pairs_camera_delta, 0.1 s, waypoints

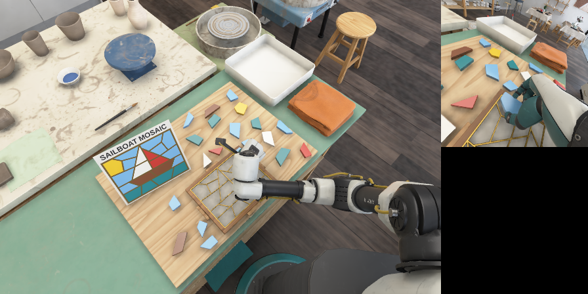R 81 29 971, -21 30 93, 60 -71 37, 20, tips 15 22 124, 14 70 125, 7 45 63, -10 42 56, -22 42 51. Base. Camera 924, -1 -49 -87

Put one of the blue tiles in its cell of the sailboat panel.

position x=+1 y=+2 z=+3 rotation rx=-0.1 ry=-0.1 rz=-0.8 grip=-15 thumb thumb_x=+1 thumb_y=+15 thumb_z=-3 index index_x=+2 index_y=-15 index_z=-4 middle middle_x=+0 middle_y=+0 middle_z=+0 ring ring_x=+0 ring_y=+0 ring_z=+0 little little_x=+1 little_y=-1 little_z=+1 | base forward=+0 left=+0 turn_left=+0.1
